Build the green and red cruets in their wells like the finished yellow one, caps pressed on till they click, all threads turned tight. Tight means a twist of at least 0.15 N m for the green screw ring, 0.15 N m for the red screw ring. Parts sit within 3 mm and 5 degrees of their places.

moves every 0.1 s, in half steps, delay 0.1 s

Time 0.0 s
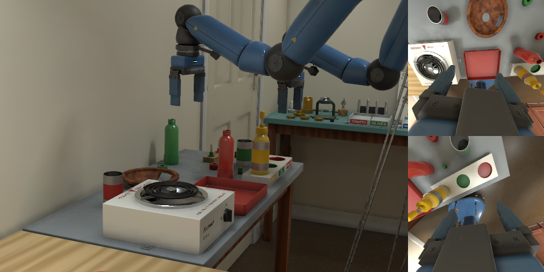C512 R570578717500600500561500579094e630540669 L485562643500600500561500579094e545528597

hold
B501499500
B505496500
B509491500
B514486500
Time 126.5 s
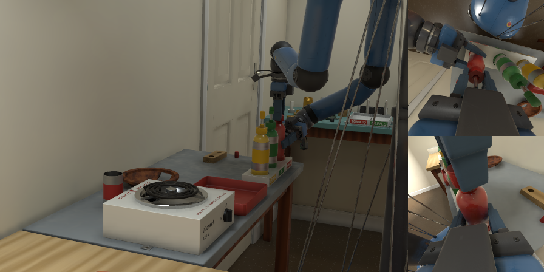C512 R562610735435534432427499569050e641546723 L564589738500600500465500406033e574542660

L501504497500598500500
L501504497500576500500
L501504497500538500500
hold
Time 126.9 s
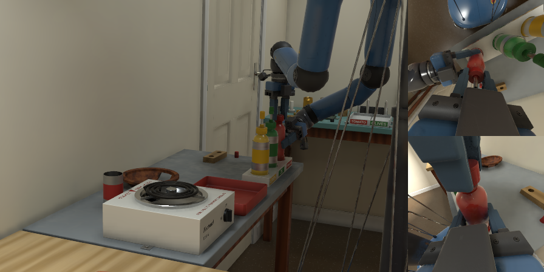C512 R562610735435534432427499569050e641546723 L564589738500600500410500457033e574542660

hold
L501504497500500500512
hold
hold
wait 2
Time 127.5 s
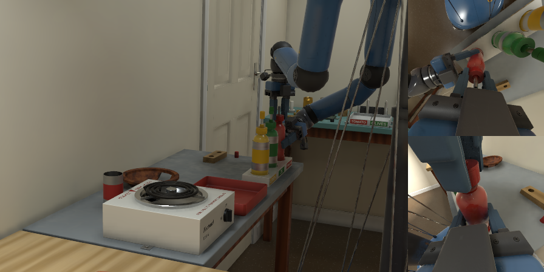C512 R562610735435534432427499569050e641546723 L564589738500600500408500461033e574542660

hold
L500498500500494500500
L500498500500456500500
L500500500500414500500
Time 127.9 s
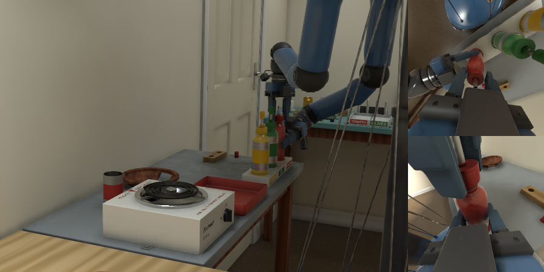C512 R562610735436534432427500569050e640546723 L564589738500600500408500460045e574542659

L500500500500394500500
L500500500500392500500
L500498500500392500500
L500500500500392500500
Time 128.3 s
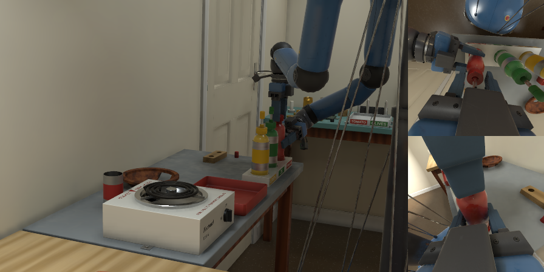C512 R562610735435534432427500569050e640546723 L564589738500600500458500409045e574542659

L500500500500392500500
L500500500500392500500
L500498500500392500500
L500498500500392500500
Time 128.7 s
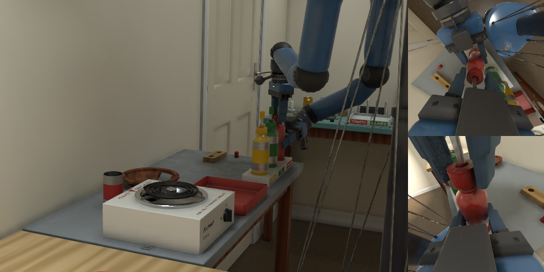C512 R562610735435534432427500569050e640546723 L564589738500600500538500408045e574542659

L500500500499392498500
L500500500499392498500
L500500500498392501500
L500500500498392501500
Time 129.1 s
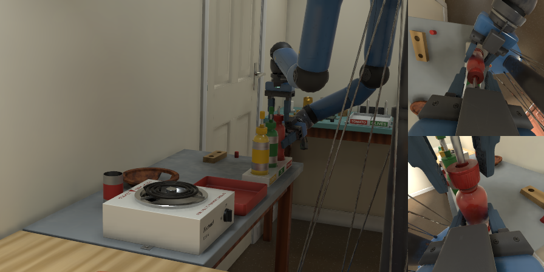C512 R562610735435534432427500569050e640546723 L564589738501600500594500465045e574542659

L500500500500392500500
L500498500500392500500
L500498500500392500500
L500500500500392500500
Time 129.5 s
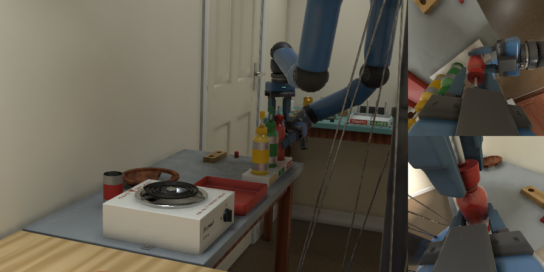C512 R562610735435534432427500569050e640546723 L564589738500600500589500545045e574542659

L500500500500390500500
L500500500500390500500
L500498500500392500500
L500500500500392500500
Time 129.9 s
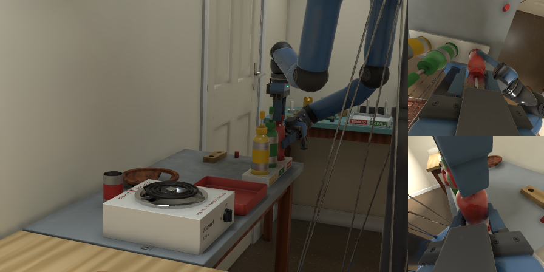C512 R562610735435534432427500569050e640546723 L564589738500600500528500596045e574542659

L500500500500392500500
L500500500500392500500
L500498500500392500500
L502498499500392500500
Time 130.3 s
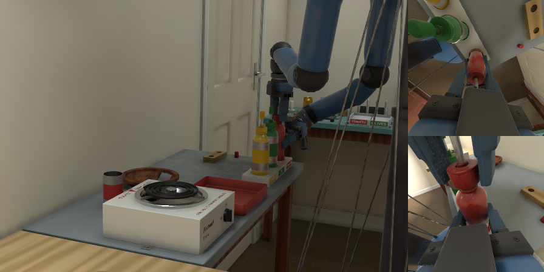C512 R562610735435534432427500569050e640546723 L564589738500600500449500586045e574542660

L502500499500392500500
L500500500500400500500
L500500500500438500500
L500500500500478500500
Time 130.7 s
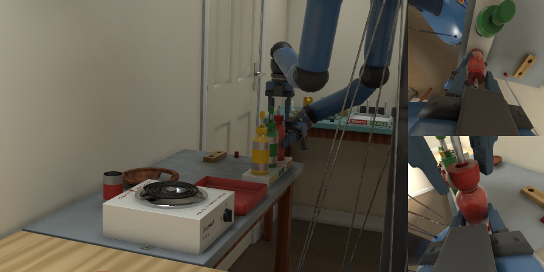C512 R562610735435534432427500569050e640546723 L564589738500600500405500532045e574542659

hold
L500500500500500500481
hold
hold
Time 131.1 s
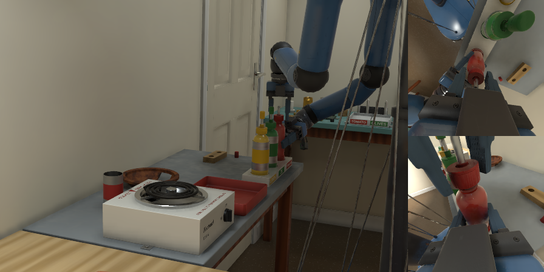C512 R562610735435534432427500569050e640546723 L564589738500600500401500513045e574542659

hold
hold
hold
L500498500500508500500
L500500500500546500490
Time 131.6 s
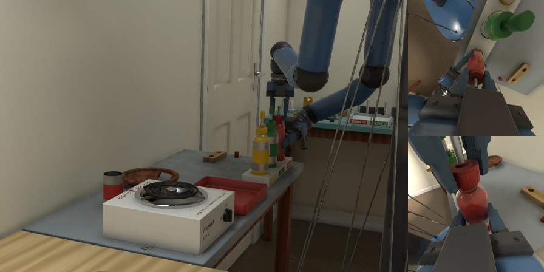C512 R562610735435534432427500569050e640546723 L564589738500600500401500513034e574542659

L500500500500586500500
L500500500500604500500
L500500500500608500500
L500500500500608500500
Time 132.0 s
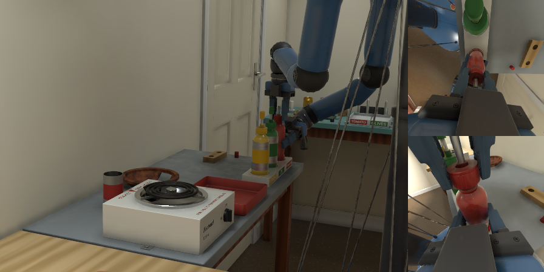C512 R562610735435534432427500569050e640546723 L564589738500600500416500554034e574542659

L502500499500608500500
L502500499500608500500
L502500499500608500500
L501500497500610500500
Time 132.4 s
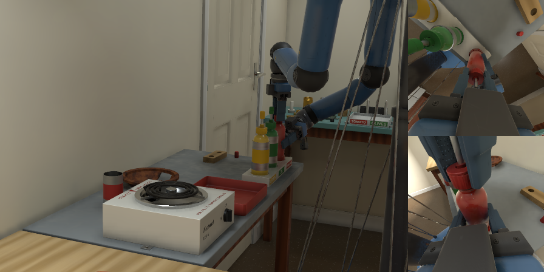C512 R562610735435534432427499569050e641546723 L564589738500600500493500600033e574542659

L501500497500610500500
L501500497500608500500
L502500499500608500500
L502500499500608500500
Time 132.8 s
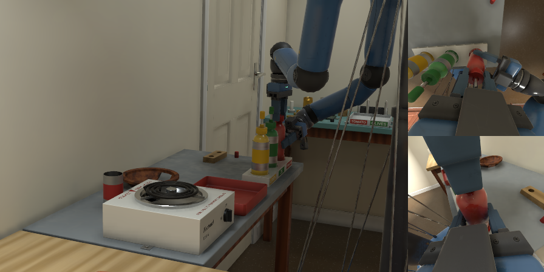C512 R562610735435534432427499569050e641546723 L564589738500600500568500573033e574542659

L501500497500608500500
L499500498500608500500
L499500498500608500500
L499502498500610500500
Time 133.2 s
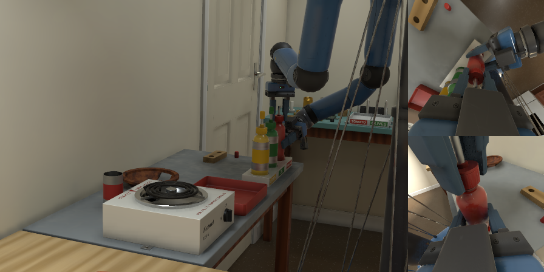C512 R562610735436535432427499569050e641546723 L564589738500600500600500500033e574542660

L501502497500608500500
L499502498500608500500
L499502498500608500500
L499502498500608500500
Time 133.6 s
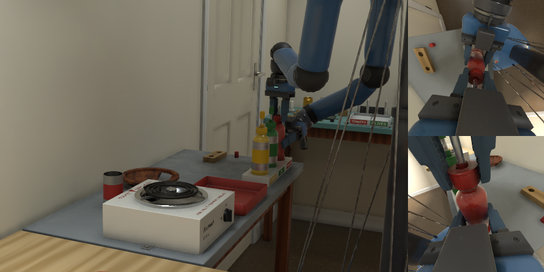C512 R562610735436534432427500569050e641546723 L564590738500600500568500426033e574542660

L499502498500608500500
L499502498500608500500
L499502498500608500500
L499502498500608500500
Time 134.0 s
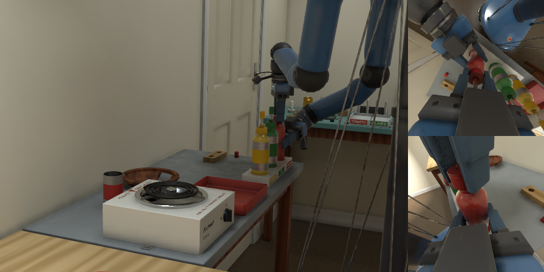C512 R562610735436534432427500569050e640546723 L564590738500600500492500400033e574542659

L500502500500610500500
L500502500500608500500
L500502500500600500500
L498502501500564500500
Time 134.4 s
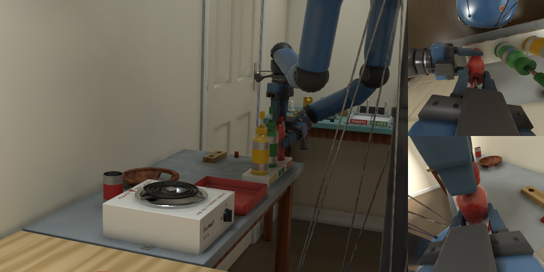C512 R562610735435534432427500569050e640546723 L564590738500600500422500438033e574542659

hold
hold
L500502500
L500502500500500500512
hold
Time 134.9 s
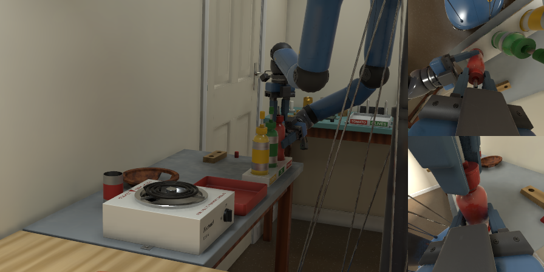C512 R562610735435534432427500569050e640546723 L564590738500600500407500462033e574542659

hold
hold
L500498500500492500500
L500498500500454500500
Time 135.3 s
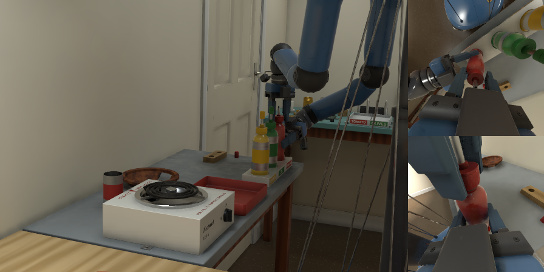C512 R562610735436534432427500569050e640546723 L564590738500600500407500462045e574542659

L500500500500412500500
L501500502500394500500
L500500500500392500500
L500498500500392500500
